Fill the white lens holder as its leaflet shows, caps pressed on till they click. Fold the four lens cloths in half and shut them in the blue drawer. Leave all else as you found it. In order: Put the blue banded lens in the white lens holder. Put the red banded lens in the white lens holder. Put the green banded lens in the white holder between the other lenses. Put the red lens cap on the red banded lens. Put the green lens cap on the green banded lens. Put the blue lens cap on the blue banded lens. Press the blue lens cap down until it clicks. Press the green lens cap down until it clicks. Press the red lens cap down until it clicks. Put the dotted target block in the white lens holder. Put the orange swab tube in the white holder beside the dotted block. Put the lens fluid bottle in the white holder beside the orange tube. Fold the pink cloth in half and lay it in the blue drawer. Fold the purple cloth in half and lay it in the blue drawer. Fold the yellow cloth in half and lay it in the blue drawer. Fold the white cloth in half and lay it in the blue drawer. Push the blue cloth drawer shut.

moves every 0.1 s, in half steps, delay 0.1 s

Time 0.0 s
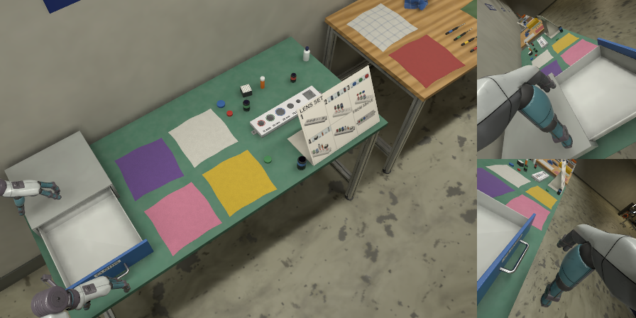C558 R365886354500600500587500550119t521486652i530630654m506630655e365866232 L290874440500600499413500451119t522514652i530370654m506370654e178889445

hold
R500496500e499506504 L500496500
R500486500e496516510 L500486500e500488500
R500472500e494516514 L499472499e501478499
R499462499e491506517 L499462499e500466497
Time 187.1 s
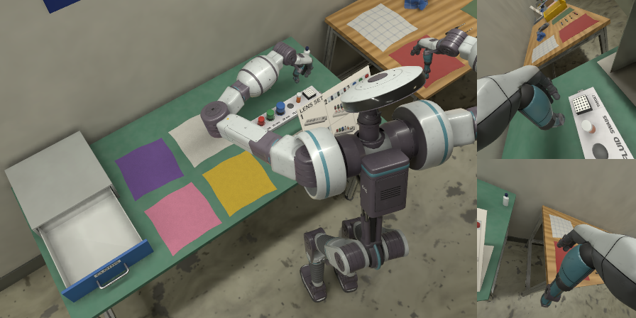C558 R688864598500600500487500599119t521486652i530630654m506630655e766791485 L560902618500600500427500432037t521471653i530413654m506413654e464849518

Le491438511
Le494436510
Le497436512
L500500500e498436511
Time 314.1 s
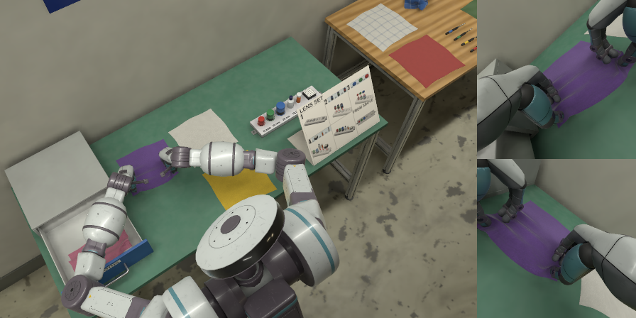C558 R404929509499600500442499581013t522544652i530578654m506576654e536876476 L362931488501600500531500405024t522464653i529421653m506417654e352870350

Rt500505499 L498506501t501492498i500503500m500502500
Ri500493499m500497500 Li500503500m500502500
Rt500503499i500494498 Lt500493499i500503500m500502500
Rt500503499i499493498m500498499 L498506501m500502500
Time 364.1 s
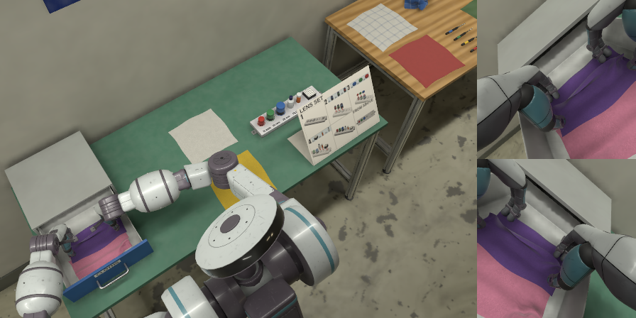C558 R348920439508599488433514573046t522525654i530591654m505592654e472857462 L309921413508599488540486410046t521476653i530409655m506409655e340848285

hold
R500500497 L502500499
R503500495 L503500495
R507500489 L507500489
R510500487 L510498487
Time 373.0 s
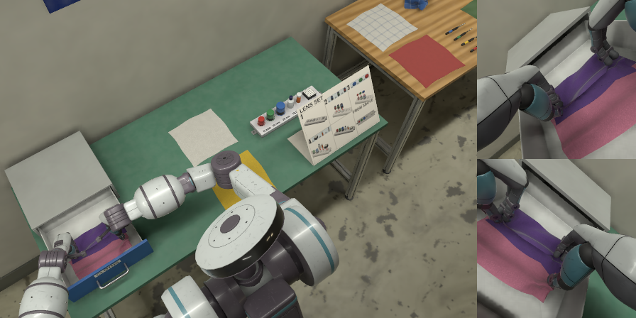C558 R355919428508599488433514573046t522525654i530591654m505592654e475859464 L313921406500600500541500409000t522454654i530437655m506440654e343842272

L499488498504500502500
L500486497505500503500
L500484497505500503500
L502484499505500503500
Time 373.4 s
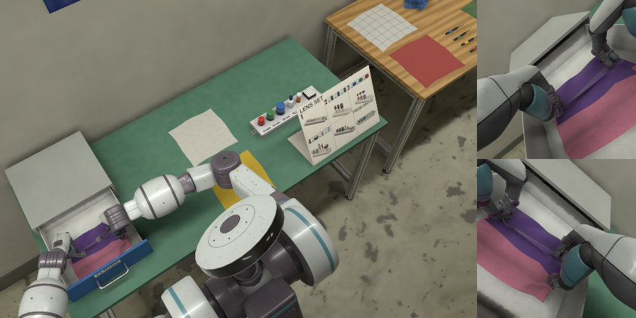C558 R355919428508599488433514573046t522525654i530591654m505592654e475859464 L313919406498600503541503409000t522454654i530437655m506440654e343841270

L500488500504500502500
L500492500504500502500
hold
hold
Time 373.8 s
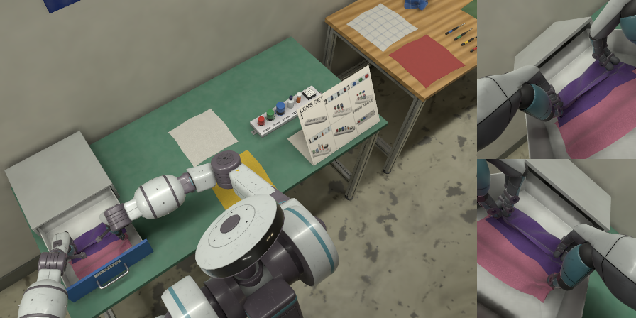C558 R355919428508599488433514573046t522525654i530591654m505592654e475859464 L313916406496600506541507409000t522454654i530437655m506440654e343839269

hold
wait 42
L502502496
L504504492
L504510492
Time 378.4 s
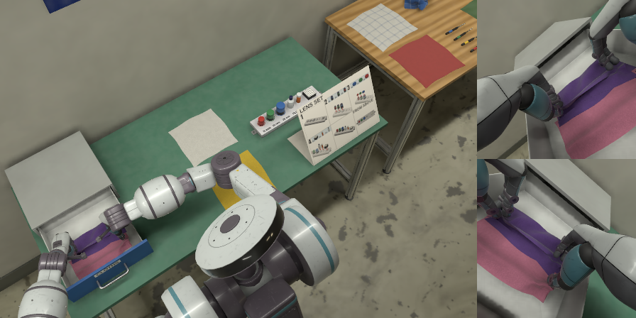C558 R355919428508599488433514573046t522525654i530591654m505592654e475859464 L314917406496600506541507409000t522454654i530437655m506440654e343839268

L502514496497500500500
L497516503e496504511
L493512511496500498500
L490508516
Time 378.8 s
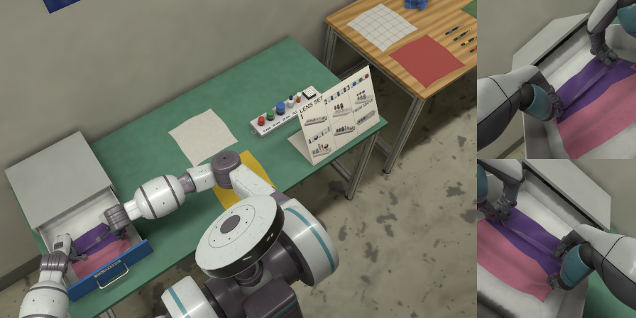C558 R355919428508599488433514573046t522525654i530591654m505592654e475859464 L313919405497600505541506409000t522454654i530437655m506440654e343839268

L489504519499500498500
L490502516499500498500
L492500512
hold
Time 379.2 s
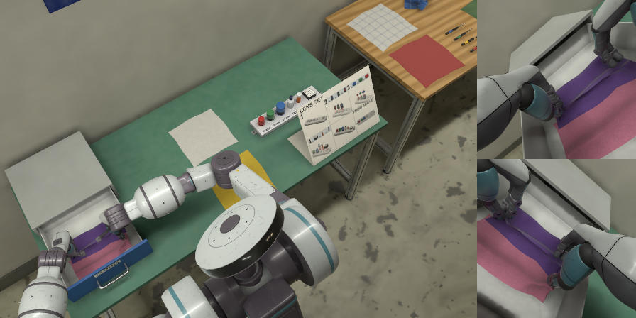C558 R355919428508599488433514573046t522525654i530591654m505592654e475859464 L312920408498600503541503409000t522454654i530437655m506440654e342842272

hold
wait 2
Lt501484494i499511496m500503498
Lt500496497i500498499m499491500
Lt500513499i500483501m499475502
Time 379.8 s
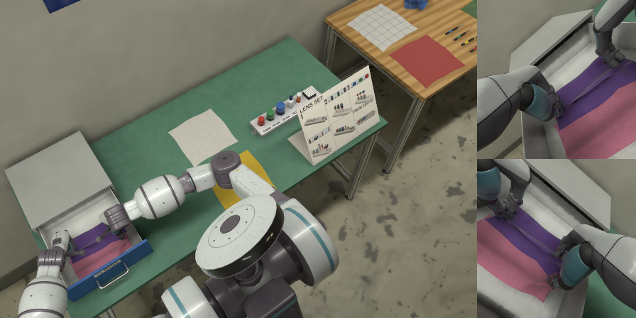C558 R355919428508599488433514573046t522525654i530591654m505592654e475860464 L311920409498600503541504409000t522454654i530437655m506440654e342843273

Lt500520499i500474500m500472501
Lt500522500i500475499
Lt500512500m500489499
hold
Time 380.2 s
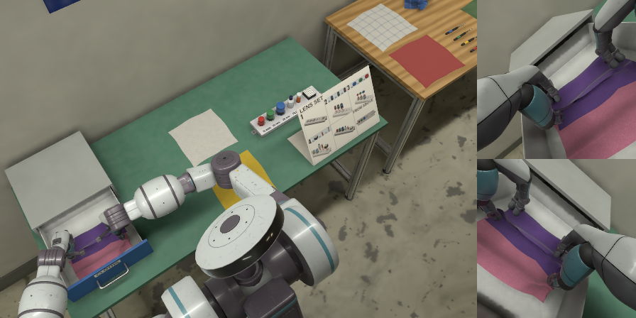C558 R355919428508599488433514573046t522525654i530591654m505592654e475860464 L311920409498600503541504409037t521471653i530415655m506413655e342843273

hold
hold
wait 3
R500488500 L500490500
R500474500 L500476500
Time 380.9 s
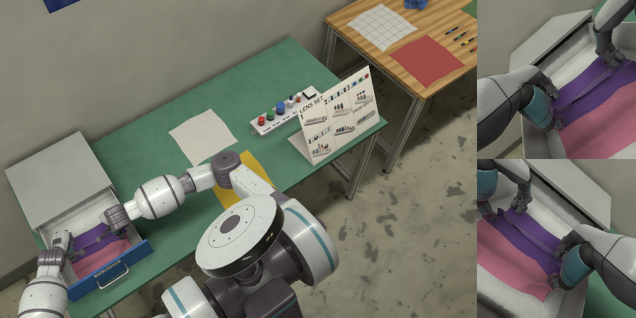C558 R355919428508599488433514573046t522525654i530591654m505592654e475860464 L311920409498600503541504409046t521475653i530409655m506408655e342843273

R500454500 L500454500
R501440502e496468511 L502440499
R502428506503500503500e500460516 L504430502497498500500
R504426512507500505500e505460519 L509426505
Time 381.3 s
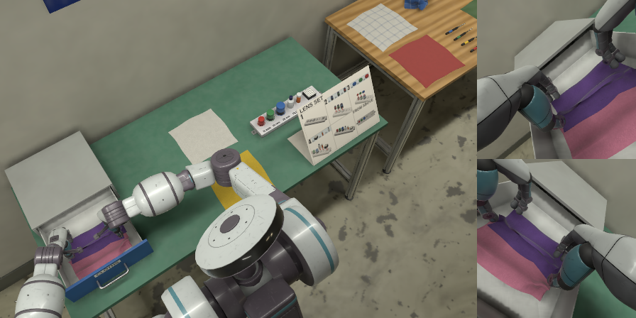C558 R355911428507599488433514573046t522525654i530591654m505592654e474856465 L311912409498600503541504409046t521475653i530409655m506408655e342840272

R510430522509498505500e512462521 L519430511497498497500
R515430534511498507500e519462526 L525432515497498497500
R517434543509498505500e527464530 L532434520497496497500
R519444546507498505500e528468529 L537440524
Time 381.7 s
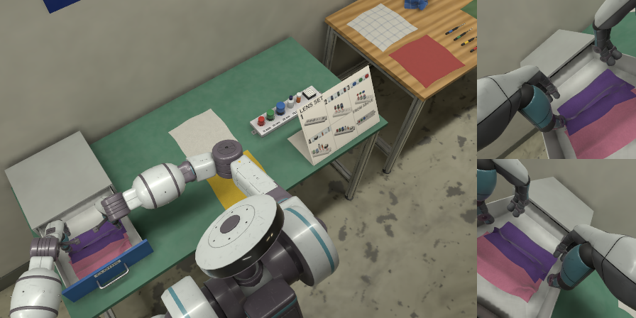C558 R357896433503600495432506573046t522525654i530591654m505592654e477847470 L314897411499600501542502409046t521475653i530409655m506408655e341836273

R514456540505498503500 L531454519497498500500
R510472528505498503500 L520472512
R503490510 L509488505
R500496503
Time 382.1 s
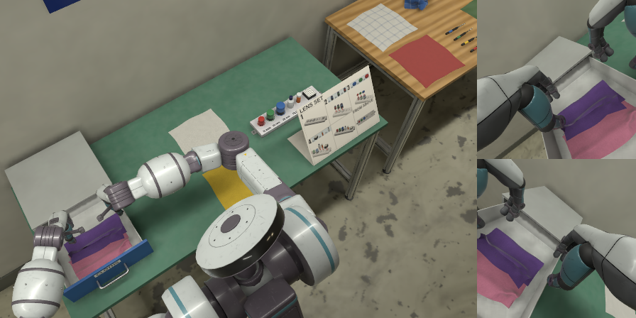C558 R360886441500600499431500572046t522525654i530591654m505592654e482842475 L321888414499600500544500410046t521475653i530409655m506408655e340837276

hold
hold
hold
Le498488501
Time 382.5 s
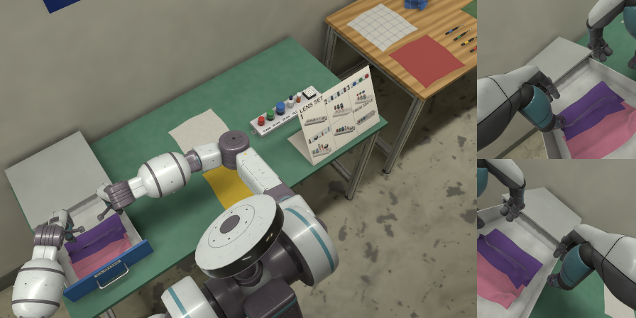C558 R360886441500600500431500572046t522525654i530591654m505592654e482842475 L321887414499600500544500410046t521475653i530409655m506408655e340837276

Le496476501
Le496472498
Le496474501
Le497474500
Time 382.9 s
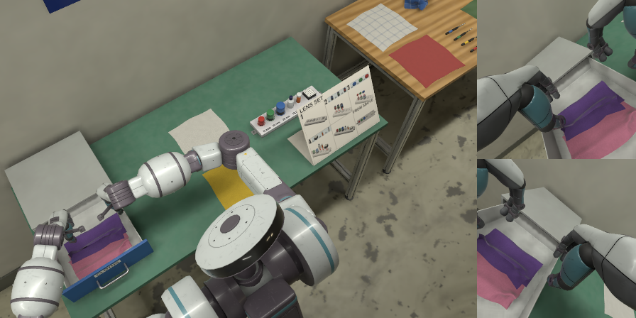C558 R360886441500600500431500572046t522525654i530591654m505592654e482842475 L321887415499600500544500410046t521475653i530409655m506408655e339833276

L500500500e497478500
Le497476503
hold
Le498482501
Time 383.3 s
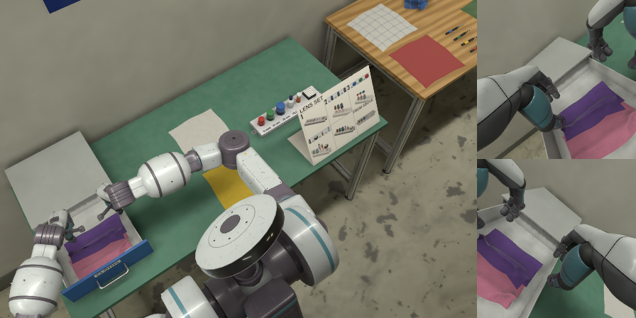C558 R360886441500600500431500572046t522525654i530591654m505592654e482842475 L321887415500600500544500410046t521475653i530409655m506408655e338828276

R500500500 Le497474503
hold
Le498482501
Le498478501
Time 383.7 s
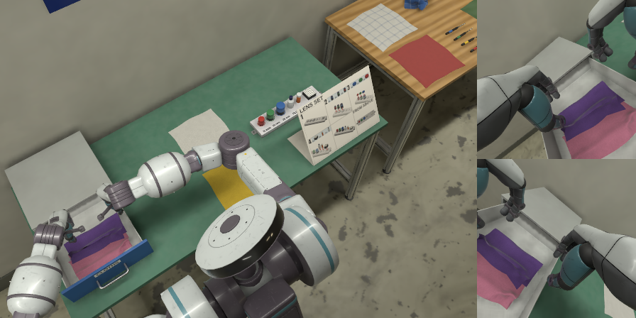C558 R360886441500600500431500572046t522525654i530591654m505592654e482842475 L321887415499600500544500410046t521475653i530409655m506408655e338824277

Le498476501
L502502499499500498500e498482501
Le498480501
Le498480504
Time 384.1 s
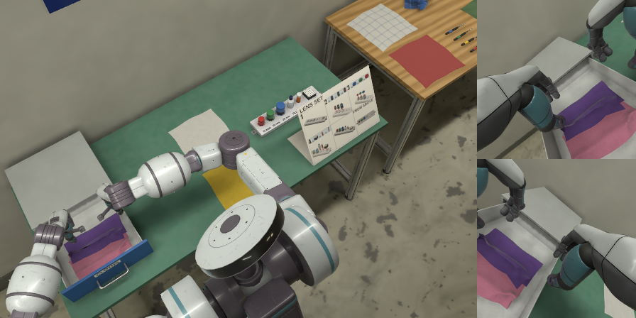C558 R360886441500600500431500572046t522525654i530591654m505592654e482842475 L321887415500600500544500410046t521475653i530409655m506408655e338820277

L498500501
hold
hold
hold
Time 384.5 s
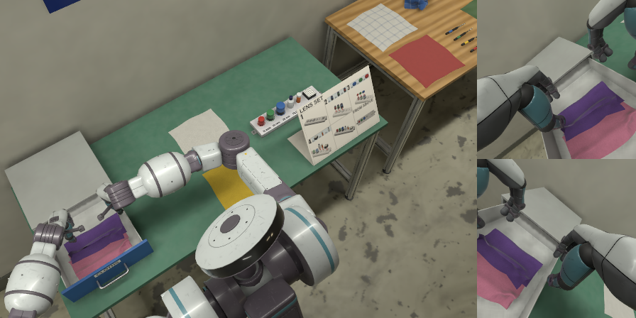C558 R360886441500600500431500572046t522525654i530591654m505592654e482842475 L321887415500600500544500410046t521475653i530409655m506408655e337817277

R509500505 L508500504e498492504
R523498512 L522498511
R546498522500502500500 L546496525
R566494531e562498529 L566494534500502500500
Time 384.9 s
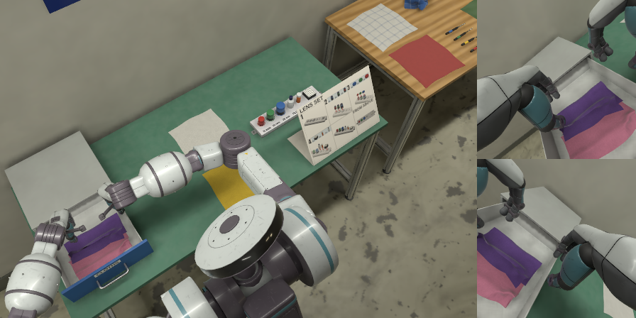C558 R362886442500600500431500572046t522525654i530591654m505592654e484843476 L323887415500600500544500410046t521475653i530409655m506408655e337816278

R584498540e582496534 L584496543
R593496545e594496537 L592494547501502502500
R599498543499502498500e599500533 L599498546
R601500542e601500529 L598500544500502500500
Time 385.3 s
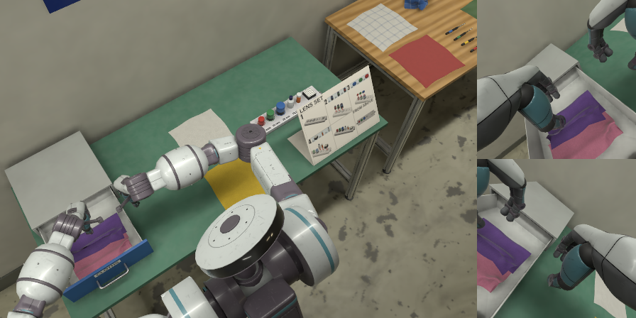C558 R378885450499600500432499573046t522525654i530591654m505592654e500842483 L339886424500600500543500410046t521475653i530409655m506408655e335816286

R600498540e603496525 L596498543
R600500540e604496521 L598500542500502500500
R600500540499502498500e605494515 L600500540
R600498538e607492511 L600498540500502500500
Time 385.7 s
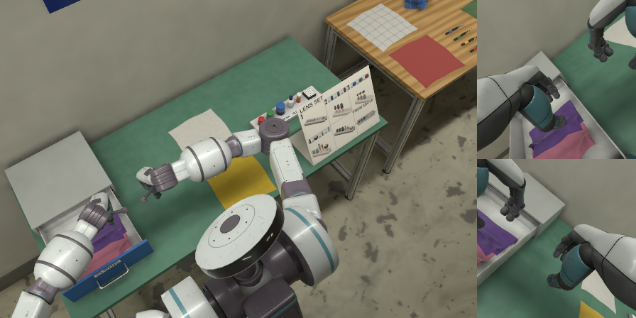C558 R399885459499600500432499574046t522525654i530591654m505592654e522842488 L359886433500600500542500409046t521475653i530409655m506408655e333816300

R601500536500502497500e609490507 L598500539
R600500535e612490502 L600500538500502500500
R600500535499502498500e614488495 L599500536500502500500
R603504532e619488488 L602504534
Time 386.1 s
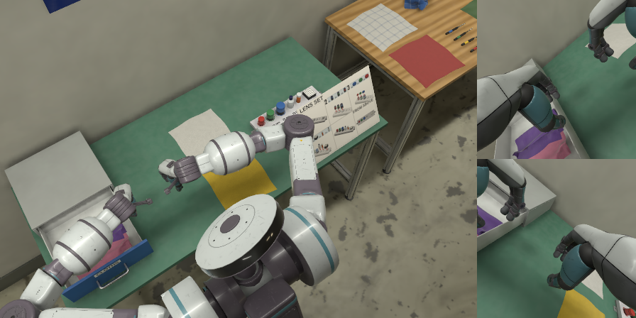C558 R420885466500600501433499574046t522525654i530591654m505592654e545840490 L380886441500600500541500409046t521475653i530409655m506408655e332817317

R606508530e621486482 L605506531
R608508526e624484475 L608508528500502500500
R610510524e627482467 L608510526
R610512522e624478459 L609514523
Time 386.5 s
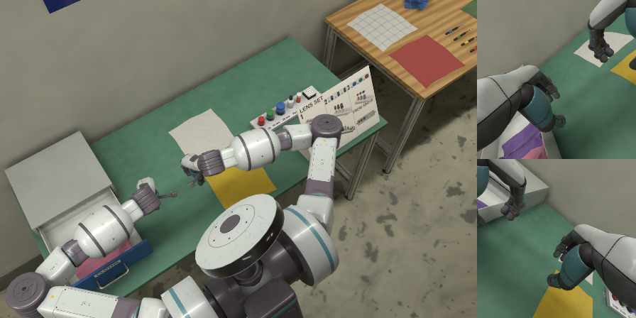C558 R441886473500600500434500575046t522525654i530591654m505592654e571837486 L402887448500600500540500408046t521475653i530409655m506408655e335819337

R607512521500502500500 L609514523
R606516520 L609516520
R606518520 L605518518500502500500e545522600
R603520519 L602520518e550520596
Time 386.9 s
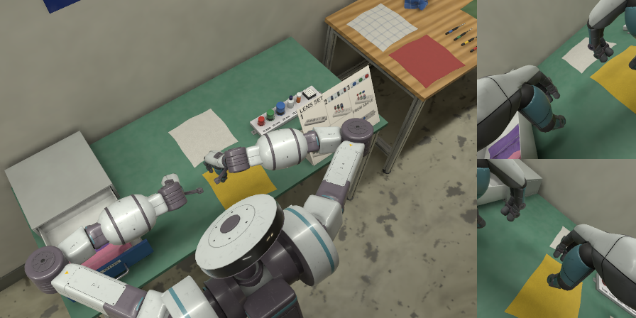C558 R464889477500600501434499575046t522525654i530591654m505592654e597833476 L424890452500600500540500408046t521475653i530409655m506408655e342823359

R599522518499502498500 L598520519e554520592
R595524516 L595524519e556526588
R591534517 L589534518e558532582
R588544516 L586546518e559540573
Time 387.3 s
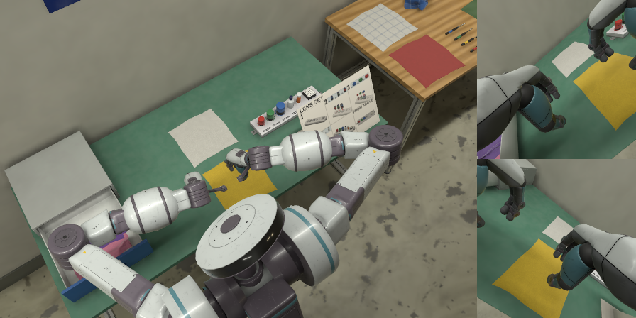C558 R485893481500600500435500576046t522525654i530591654m505592654e618826462 L445894456500600500539500408046t521475653i530409655m506408655e353828378

R583558517 L582558519e560544565
R579570516 L578570517500502500500e561552556
R570574513 L568574514e555554546
R557566510 L557566510e549548535
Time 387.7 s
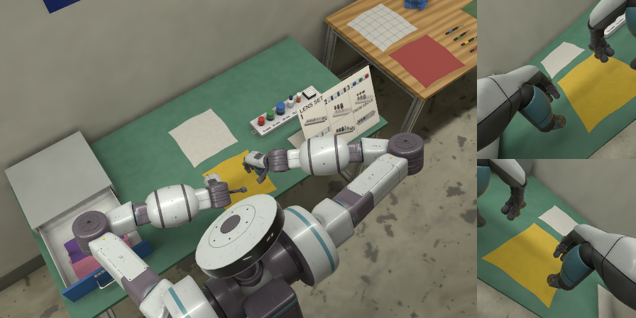C558 R502905484501600500435500576046t522525654i530591654m505592654e631820450 L462906460500600500539500408046t521475653i530409655m506408655e366837393

R541548506 L539550507e534536524
R527530504500502500500 L524528504e520520512
L511514501
R503504500 L503504500
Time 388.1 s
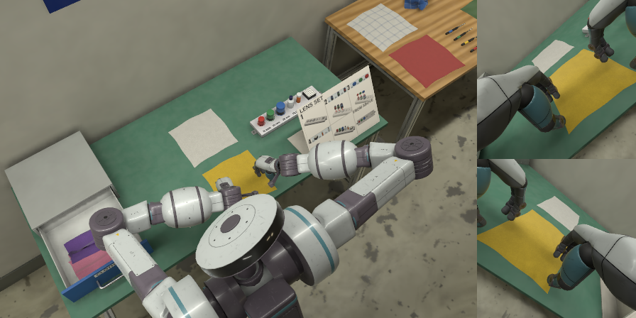C558 R512915486500600500435500576046t522525654i530591654m505592654e635818445 L471917461499600499538500408046t521475653i530409655m506408655e374845398

hold
hold
R498514501 L501514502
R498530501 L500530503
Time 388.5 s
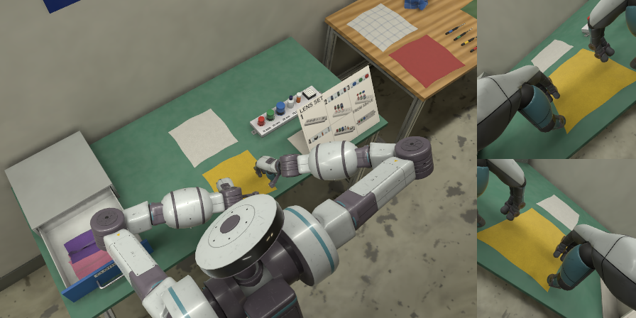C558 R512916486501600500435500576046t522525654i530591654m505592654e635818445 L472917461500600500538500408046t521475653i530409655m506408655e374845398

R498538501 L500538503
R498536504500500503500 L498536504502500499500e502516496
R498536501 L500536503e502514496
R500534500 L500534500e502516496
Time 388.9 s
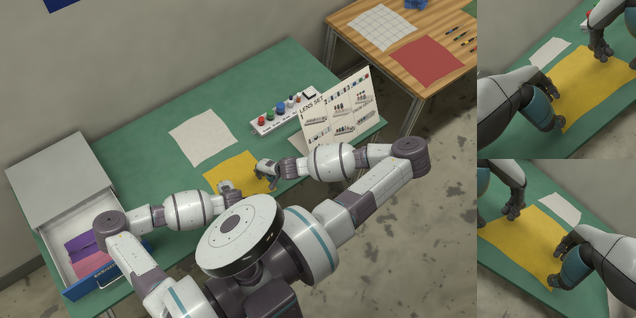C558 R512923487500600500435500576046t522525654i530591654m505592654e633820447 L472924462500600500538500408046t521475653i530409655m506408655e375849398

R500522500 L500522500
hold
hold
R500500500
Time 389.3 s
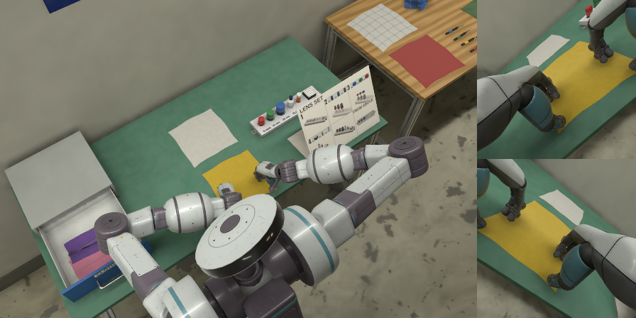C558 R512928487499600500435500576046t522525654i530591654m505592654e632822449 L472929462500600500538500408046t521475653i530409655m506408655e376851397

hold
R500502500 L500502500
R500504500 L500504500
R500506500 L500506500
L500506500
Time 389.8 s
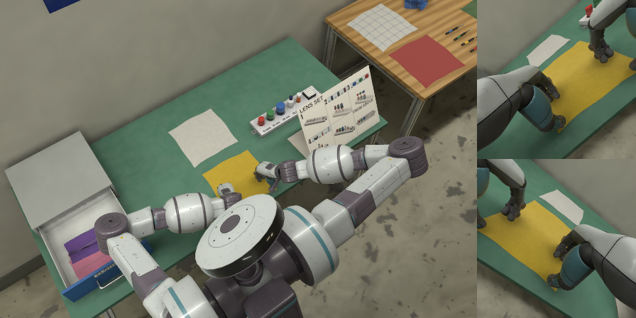C558 R512928487499600500435500576046t522525654i530591654m505592654e632822449 L472929462500600500538500408046t521475653i530409655m506408655e376851397

R500504500 L501504502
R500504500 L501504502
R500506500 L500504500
R500506500 L500506500
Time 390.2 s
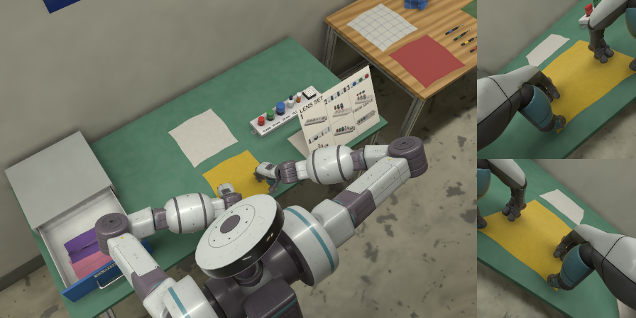C558 R512929487499600500435500576046t522525654i530591654m505592654e631822449 L472930462500600500538500408046t521475653i530409655m506408655e376852397

hold
hold
Rt500499500 L500504500500502500500
hold
hold
